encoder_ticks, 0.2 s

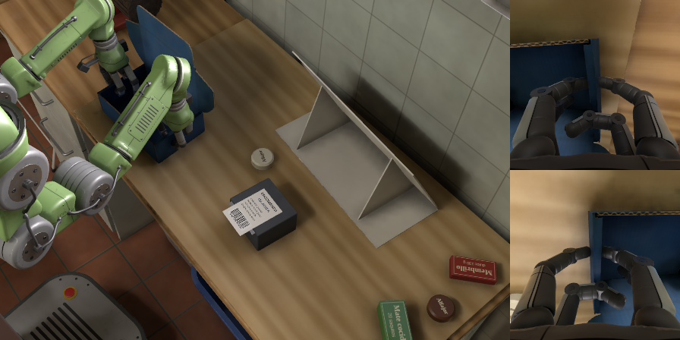R joints -9 -13 74 47 55 -133 -27, 508 -106 57, 3 11 -99, 6 99 12, 6, tips 19 -12 139, 18 10 141, -18 44 147, -18 24 91. L joints -6 -6 69 45 56 -135 -42, 530 125 58, 2 -10 -99, 17 98 -10, 5, tips 18 10 139, 18 -11 135, -18 -41 146, -18 -23 93. Torso joints 753. Base. Camera -92 -913 1298, 43 39 -82, 67 -75 0
1951,1898,2893,2581,2679,535,1742,6,19,-12,139,18,10,141,-18,44,147,-18,24,91,1982,1979,2831,2561,2686,517,1569,5,18,10,139,18,-11,135,-18,-41,146,-18,-23,93,753,0,0,2048

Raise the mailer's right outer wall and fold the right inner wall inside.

1948,1920,2848,2567,2659,562,1719,0,19,-9,136,18,2,138,-18,44,147,-18,19,104,1982,1987,2815,2551,2684,523,1565,0,18,-2,133,18,4,126,-18,-41,146,-18,-18,104,751,0,0,2048
